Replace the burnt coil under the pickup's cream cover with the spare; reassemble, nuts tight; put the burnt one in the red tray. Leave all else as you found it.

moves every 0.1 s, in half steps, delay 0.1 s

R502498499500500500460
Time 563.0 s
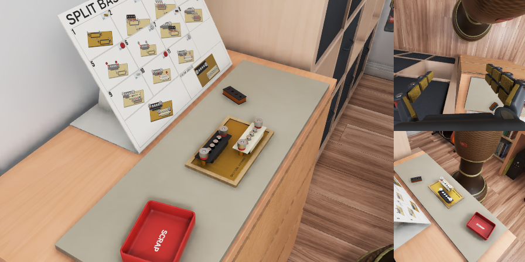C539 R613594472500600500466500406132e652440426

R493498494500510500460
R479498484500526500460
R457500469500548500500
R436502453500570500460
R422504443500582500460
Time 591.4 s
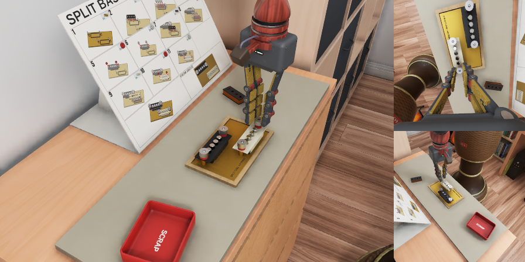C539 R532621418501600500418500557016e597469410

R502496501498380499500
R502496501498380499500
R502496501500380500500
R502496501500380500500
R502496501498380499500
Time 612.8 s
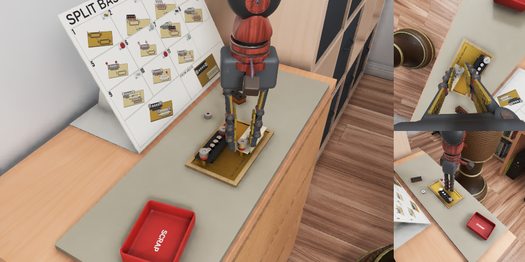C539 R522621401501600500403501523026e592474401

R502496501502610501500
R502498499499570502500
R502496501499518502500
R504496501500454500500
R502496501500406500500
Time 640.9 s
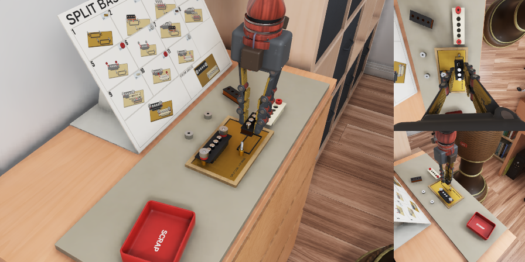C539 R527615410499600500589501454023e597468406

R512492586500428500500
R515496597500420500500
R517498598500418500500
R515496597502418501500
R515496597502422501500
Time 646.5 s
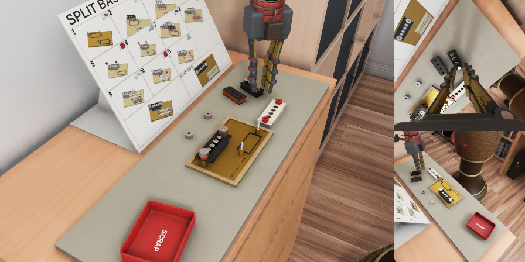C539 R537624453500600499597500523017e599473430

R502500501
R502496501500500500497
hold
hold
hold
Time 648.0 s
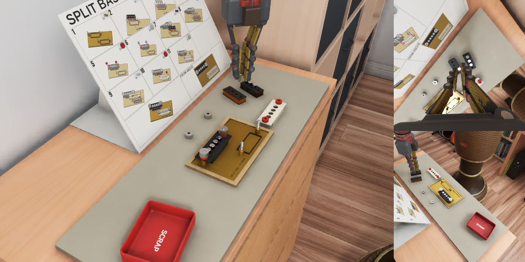C539 R523617454501600500597499523008e596474429

R483512502
R498508501
hold
hold
hold
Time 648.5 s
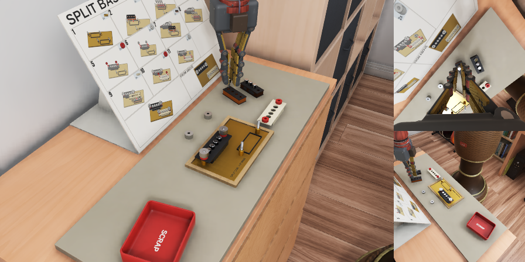C539 R519620455500600500597500523008e591479429

R502502501
R503508503
R503516503
R501518502
R502514501
R502506501
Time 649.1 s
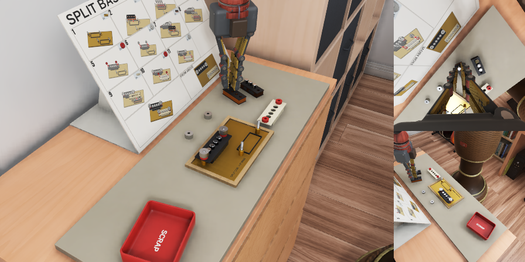C539 R519624455500600500597500523008e590481430

R504502501
hold
hold
R502496501500500500512
hold
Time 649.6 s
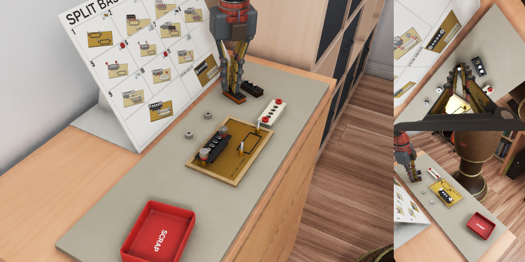C539 R519625455500600500597500523008e590482430

hold
hold
hold
hold
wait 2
R504486501
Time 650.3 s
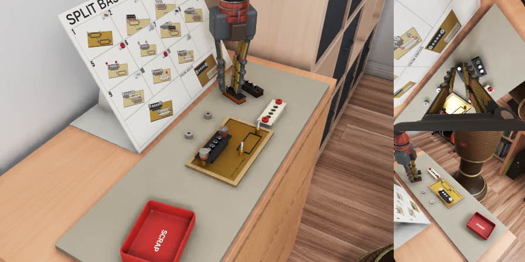C539 R519625455500600500597500523020e590482430

R504476501
R502468501
R504470501
R514482502
R530494504
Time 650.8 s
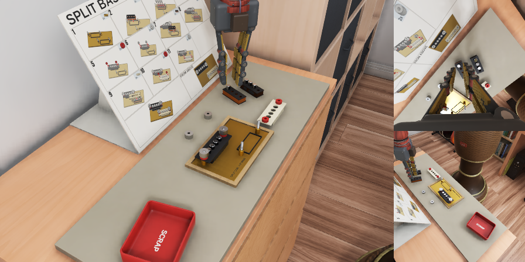C539 R520619455500600500597500523020e592478429

R555504505
R571506507
R563506505
R541502503
R520502501
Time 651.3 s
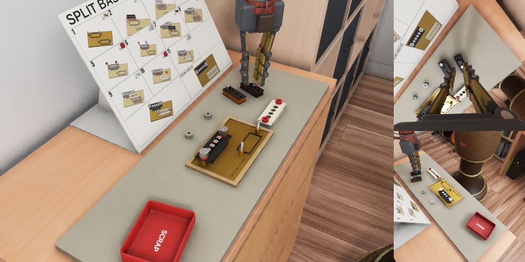C539 R534621456500600500597500523020e598473430

R506498502
hold
hold
hold
hold
R502504501
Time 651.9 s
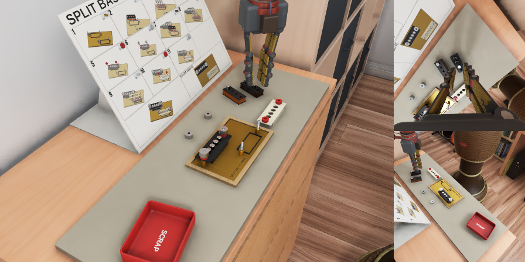C539 R535621456500600500597500523020e599473431

R502512501499502502487
R504516501
R504512501500500500500
R502506501
hold
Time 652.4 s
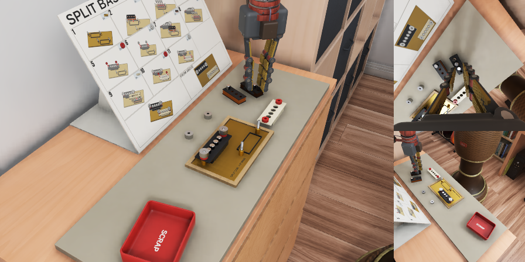C539 R535625456500600500597500523019e597475431

hold
hold
hold
hold
R502488501500500500497
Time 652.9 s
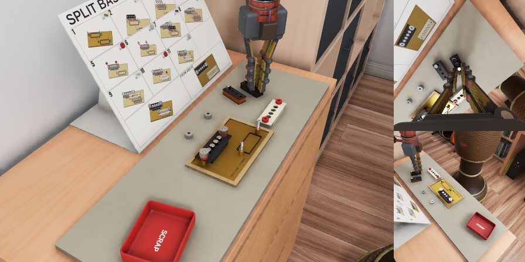C539 R535625456500600500597500523008e597475431

R502480501
R502466501
R502458499
R490462497
R477474494
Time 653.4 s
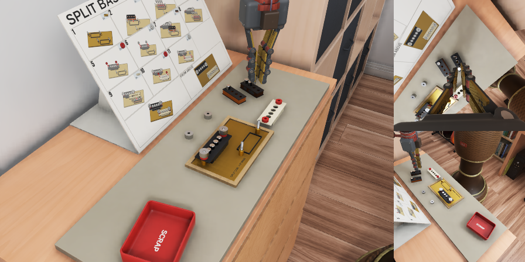C539 R535618456500600500597500523008e600471430

R456490488
R445502483
R452506485
R467502491
R488498497
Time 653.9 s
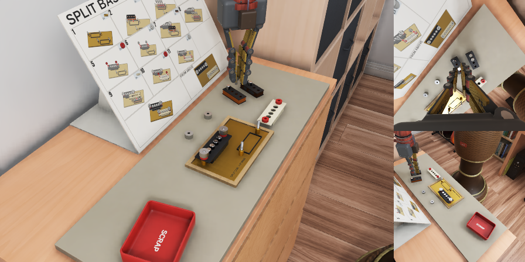C539 R522618452501600500597499523008e594475428

hold
R502494501
hold
hold
hold
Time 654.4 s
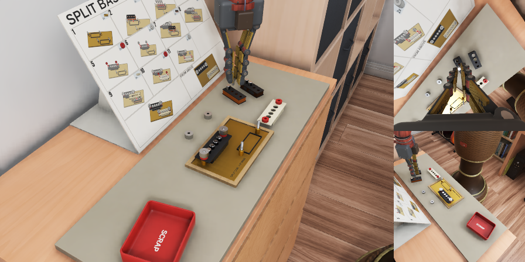C539 R521618452500600500597500522008e593476428

R501502502
R503506503
R503514503
R502520501
R504522501
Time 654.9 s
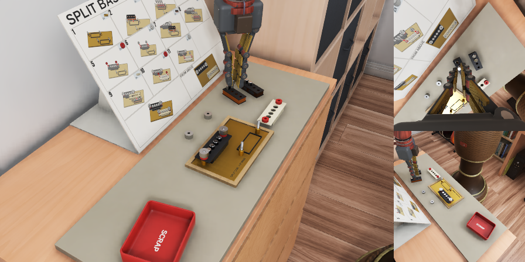C539 R521620452500600500597500523008e593477428

R504520501
R504514501
R502508501
hold
hold
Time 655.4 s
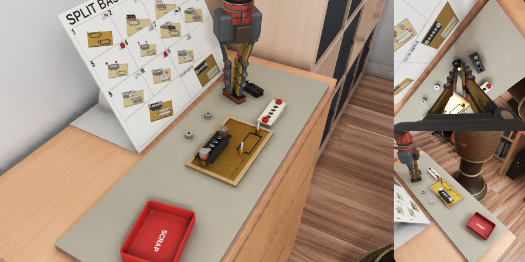C539 R521625452500600500597500523008e591480429

hold
R504496501500500500512
hold
hold
R502498501
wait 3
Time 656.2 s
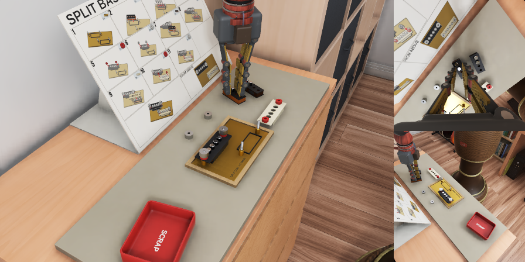C539 R521625452500600500597500523020e591480429

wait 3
R502486501
R502474501
R502468501
R506470502
R512482508
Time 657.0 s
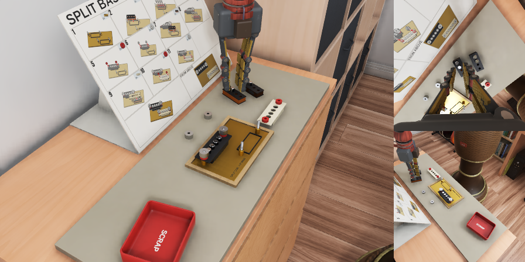C539 R521621452500600500597500523020e593477428

R523494515
R539504523
R550506528
R547504525
R532500519
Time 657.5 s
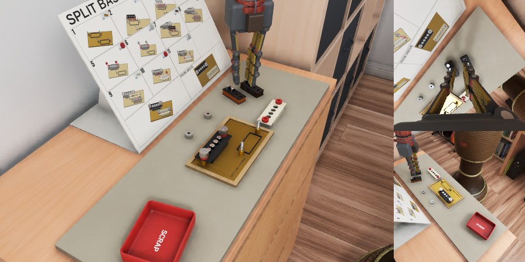C539 R529621456500600500597500523020e596475431

R516500509
R506500502
hold
hold
R504504501
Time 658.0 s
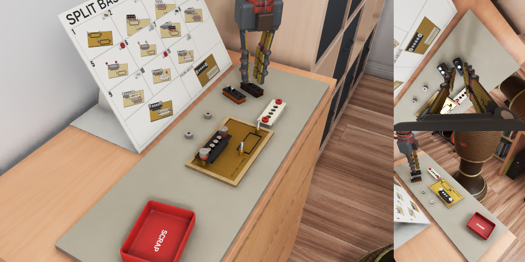C539 R533622459500600500597500523020e598474432

R504512501500500500488
R502516499
R502512501
R502506501
hold
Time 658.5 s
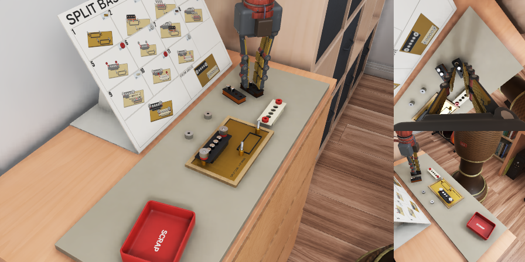C539 R533625459501600500597499523020e596476433

hold
hold
R502496501499500502497
hold
hold
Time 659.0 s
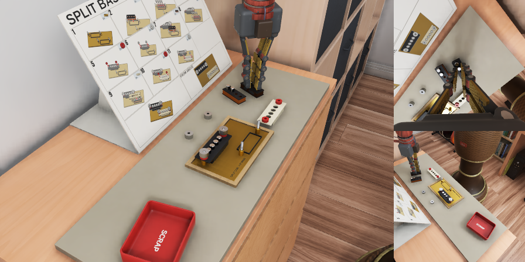C539 R533625459500600500597500523009e596476433

R502488501
R502480501
R502466501
R502460499
R494462492
